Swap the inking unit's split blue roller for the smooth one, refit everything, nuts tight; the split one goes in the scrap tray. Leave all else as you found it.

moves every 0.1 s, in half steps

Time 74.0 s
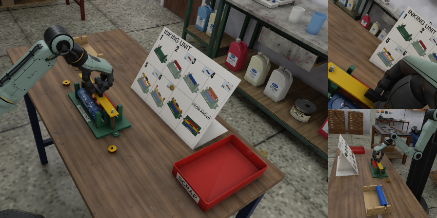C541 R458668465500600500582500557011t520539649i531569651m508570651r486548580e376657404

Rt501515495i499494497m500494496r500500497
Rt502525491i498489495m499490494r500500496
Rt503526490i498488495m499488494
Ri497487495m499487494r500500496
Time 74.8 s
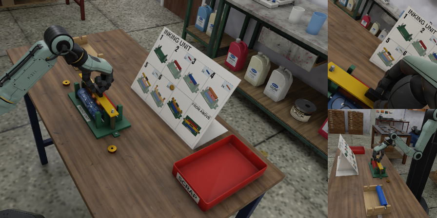C541 R458668465499600500582501557008t520542648i530569650m509569649r486549572e376657404

Rr500501497
hold
Rr500501497
R500490500
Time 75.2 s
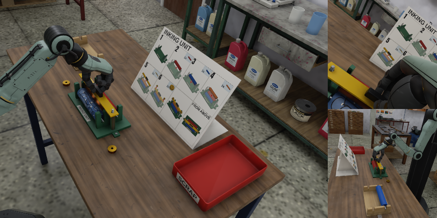C541 R458668465499600500582500557008t520542648i530569650m509569649r486550569e376657404

R500478500
R498468500r500502499
R495464497
R477474485
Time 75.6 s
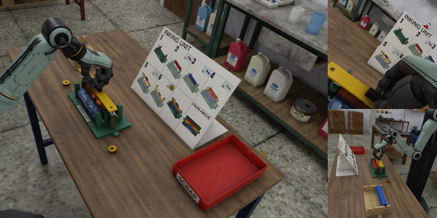C541 R457661464500600500582500557008t520542648i530569650m509569649r486552567e378656405

R450490467
R425504450
R412510441
R421530447
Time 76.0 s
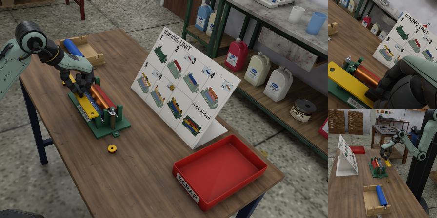C541 R441663453500600501583500556008t520542648i530569650m509569649r486552567e365658397

R443562461
R468586479
R488592491
R496578497500500502500
